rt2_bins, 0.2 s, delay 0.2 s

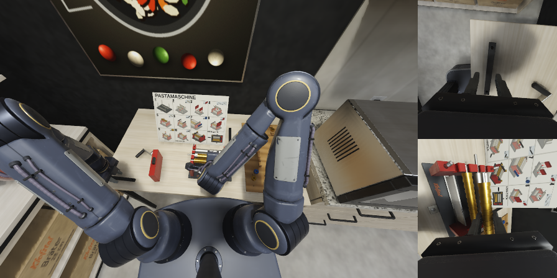R 350 -41 1004, 71 -10 -69, 69 -10 72, 24. L 323 452 896, 0 0 -100, 99 -16 0, 36. Base. Head -3 55. Camera 45 -3 1596, 57 -3 -82, -6 -100 0

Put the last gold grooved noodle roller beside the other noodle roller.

0 127 130 114 127 128 128 254 128 128 128 128 128 128 171 128 128 128 128 128
